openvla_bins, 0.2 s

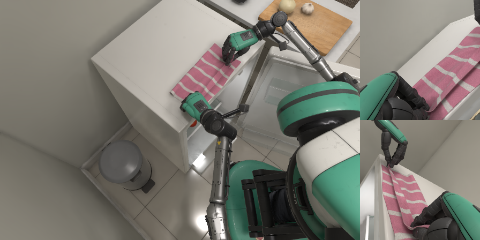R 192 -233 922, -32 48 82, -90 12 -43, 0, tips 15 45 123, 23 53 127, 4 49 126, -12 47 122, -28 49 109. L 50 -54 852, -16 7 98, 52 85 3, 0, tips 14 -42 124, 22 -50 126, 5 -49 126, -13 -48 121, -28 -49 109. Camera 1637, -5 -39 -92

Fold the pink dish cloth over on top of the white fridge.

129 128 127 128 128 128 12 124 92 144 130 156 137 127 149 134 128 141 128 128 142 128 128 129 127 128 128 128 12 124 164 144 130 100 137 127 106 133 127 113 129 128 114 128
